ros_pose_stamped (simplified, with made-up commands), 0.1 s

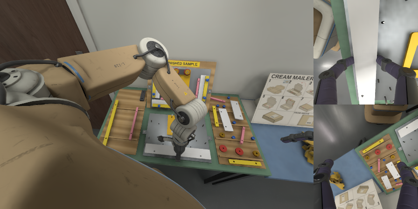R 416 -223 294, 0 0 -100, 0 100 0, 126, tips 0 -74 146, 0 74 147. L 278 93 28, 2 -3 -100, 82 57 -1, 40, tips 0 28 146, 0 -29 147. Base. Head 40 52. Camera 75 48 630, 47 40 -79, 64 -77 0
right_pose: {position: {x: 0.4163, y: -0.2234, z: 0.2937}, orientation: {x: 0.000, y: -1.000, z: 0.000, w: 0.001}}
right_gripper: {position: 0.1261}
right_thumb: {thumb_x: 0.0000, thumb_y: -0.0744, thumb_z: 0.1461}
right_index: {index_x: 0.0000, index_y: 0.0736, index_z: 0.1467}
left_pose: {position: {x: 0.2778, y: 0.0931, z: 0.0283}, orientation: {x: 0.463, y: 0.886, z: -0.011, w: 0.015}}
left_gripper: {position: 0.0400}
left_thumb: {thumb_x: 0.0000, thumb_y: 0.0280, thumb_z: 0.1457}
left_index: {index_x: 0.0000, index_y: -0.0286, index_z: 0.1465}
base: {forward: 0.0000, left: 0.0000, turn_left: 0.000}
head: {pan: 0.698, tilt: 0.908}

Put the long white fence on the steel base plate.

right_pose: {position: {x: 0.4163, y: -0.2234, z: 0.2936}, orientation: {x: 0.000, y: -1.000, z: 0.000, w: 0.001}}
left_pose: {position: {x: 0.2781, y: 0.0922, z: 0.0230}, orientation: {x: 0.462, y: 0.886, z: -0.011, w: 0.016}}
left_gripper: {position: 0.0253}
left_thumb: {thumb_x: 0.0000, thumb_y: 0.0183, thumb_z: 0.1432}
left_index: {index_x: 0.0000, index_y: -0.0147, index_z: 0.1424}
base: {forward: 0.0001, left: 0.0000, turn_left: 0.000}
